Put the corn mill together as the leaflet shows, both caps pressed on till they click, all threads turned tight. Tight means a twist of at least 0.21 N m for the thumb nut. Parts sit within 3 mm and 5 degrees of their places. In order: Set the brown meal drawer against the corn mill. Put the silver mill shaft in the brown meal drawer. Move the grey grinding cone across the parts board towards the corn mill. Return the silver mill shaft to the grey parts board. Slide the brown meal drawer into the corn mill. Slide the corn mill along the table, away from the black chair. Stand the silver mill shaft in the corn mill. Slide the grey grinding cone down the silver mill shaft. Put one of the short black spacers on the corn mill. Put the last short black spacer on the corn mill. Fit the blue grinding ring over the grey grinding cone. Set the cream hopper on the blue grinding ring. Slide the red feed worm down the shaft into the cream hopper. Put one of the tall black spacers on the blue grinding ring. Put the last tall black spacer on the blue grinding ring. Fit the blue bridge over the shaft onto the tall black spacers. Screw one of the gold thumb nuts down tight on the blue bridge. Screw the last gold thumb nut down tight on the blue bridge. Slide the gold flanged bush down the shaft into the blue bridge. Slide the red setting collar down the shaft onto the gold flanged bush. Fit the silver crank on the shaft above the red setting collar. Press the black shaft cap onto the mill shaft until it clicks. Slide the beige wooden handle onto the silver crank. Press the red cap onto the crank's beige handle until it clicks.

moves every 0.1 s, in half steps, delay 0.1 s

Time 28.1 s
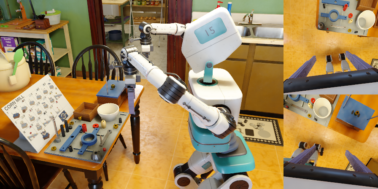C529 R501673632500600500500500600128e567622664 L482673531500600500500500600128e523619469

hold
R500496500 L500496500
R500488500e500488500 L500488500e500488500
R500474500e500474500 L500476500e500474500
R500462500e500462500 L500464500e500462500
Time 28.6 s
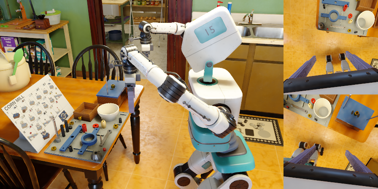C529 R501672632500600500500500600128e567621664 L482671531500600500500500600128e523618469

R500454500e501458498 L500454500e500458500
R500448500e499454497 L500448500e501456503
R500454500e501456498 L500454500e502458501
R500460500e500460500 L500458500e500460500
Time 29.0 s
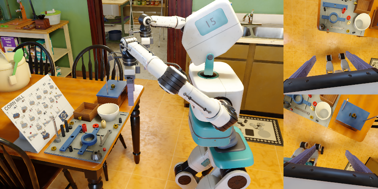C529 R501661632500600500500500600128e567612663 L482660531500600500500500600128e523609469

R500462500e500460500 L500460500e500460500
R500460500e500460500 L500460500e500460500
R500462500e500460500 L500462500e500460500
R500462500e500460500 L500462500e500460500
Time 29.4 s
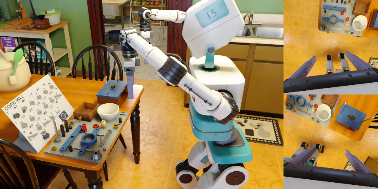C529 R501652632500600500500500600128e567603663 L482651531500600500500500600128e523600469

R500460500e500460500 L500460500e500460500
R500460500e500460500 L500460500e500460500
R500460500e500460500 L500460500e500460500
R500460500e500460500 L500460500e500460500
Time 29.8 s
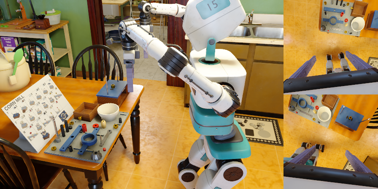C529 R501644632500600500500500600128e567595663 L482643531500600500500500600128e523591469

R500460500e500460500 L500460500e500460500
R500462500e499460502 L500462500e500460500
R500466500e499462502 L500466500e499460497
R500474500e500466504 L500474500e497464497
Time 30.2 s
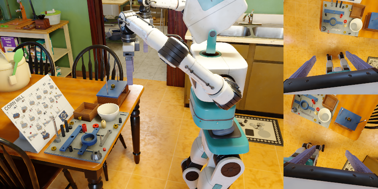C529 R501635632500600500500500600128e567586663 L482634531500600500500500600128e523582469

R500486500 L500486500e497480497
Le498494499
hold
hold
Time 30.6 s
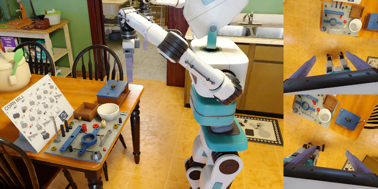C529 R501633632500600500500500600128e567581664 L482632531500600500500500600128e523578469

hold
B500500499
L500500500 B500500494
R500500500 B500500486
B500500476
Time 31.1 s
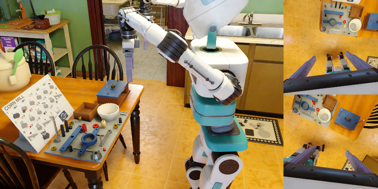C529 R502632633500600500501500600128e568581664 L482632532500600500501500600128e522578469

R501500503 B500500466
L499500502 B500500456
R502500501 B500500448
R502500501 L501500503 B500500441
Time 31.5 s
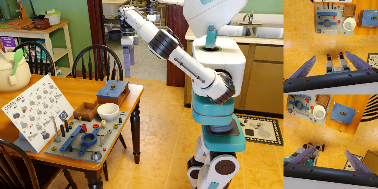C529 R513632643500600500513500599128e580581666 L482632544500600500512500599128e515578476

B500500435
B500500430
R502500501 B500500426
B500500422
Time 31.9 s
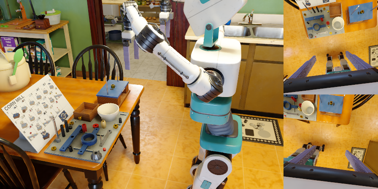C529 R535632657500600500532500595128e604581666 L484632567500600500532500595128e504578493

B500500420
B500500420
B500500421
B500500422
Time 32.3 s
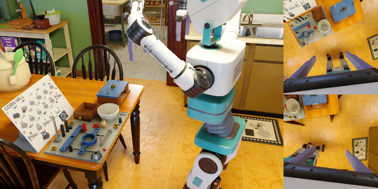C529 R564633668500600500554500584128e633582659 L493632592500600500554500584128e494578515

B500500425
B500500430
B500500436
B500500442
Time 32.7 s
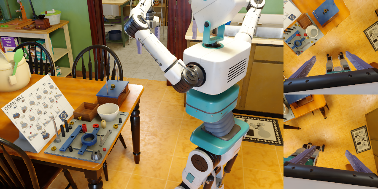C529 R592632671500600500572500570128e659582647 L506632613500600500571500570128e491578538

B500500449
B500500457
R498498499 B500500465
L498500499 B500500475
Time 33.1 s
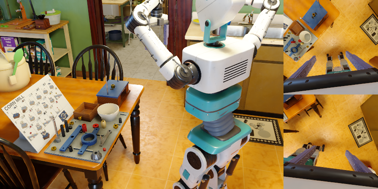C529 R611632669500600500581500559128e674582635 L518632625500600500581500559128e491578554

R497500501 B500500485
L496500498 B501500494
R497500501 B509500498
B522500497
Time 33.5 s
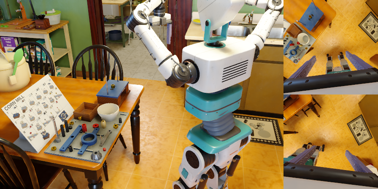C529 R616632668500600500583500555128e678581631 L520632627500600500583500556128e491578560

B537500494
B549500492
B557499490
B559499490
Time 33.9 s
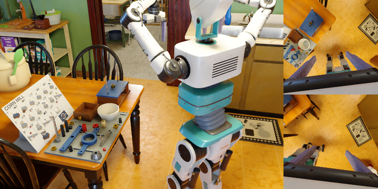C529 R608632683500600500584500554128e672581641 L512632643500600500584500554128e484578573

L502500501 B558499490
B552500491
B542500493
B530500495
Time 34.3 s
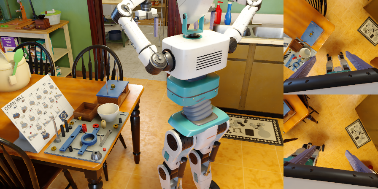C529 R599633703500600500586500551128e661581660 L502632667500600500586500552128e471578597

B515500497
hold
hold
hold
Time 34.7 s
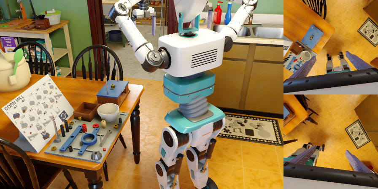C529 R597632707500600500586500551128e657581666 L500632672500600500586500551128e467578606

hold
hold
hold
hold
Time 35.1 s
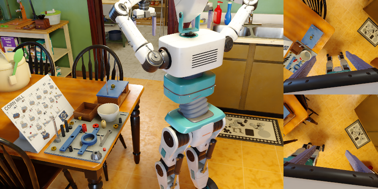C529 R597632707500600500586500551128e658581666 L500632671500600500586500551128e467578605

L482512492500496500460
L460524482500492500460
L438538473500486500460
L425544467500484500500e446518453
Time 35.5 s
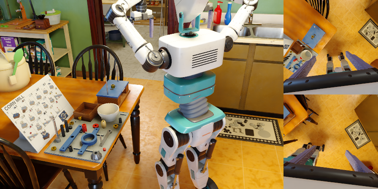C529 R597632707500600500586500551128e658581666 L494635669500600500584500555124e464579603

L418550464500482500460e446520448
L416550463500482500460e447526446
L414552462500482500460e451530448
L414552462498480499472e455532448
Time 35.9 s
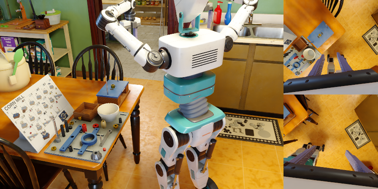C529 R597632707500600500586500551128e658581666 L476646661500600501576499565042e452584592

L414552462498480499500e461532450
L414550462499482502500
L416550463499482502500
L416552463499482502500
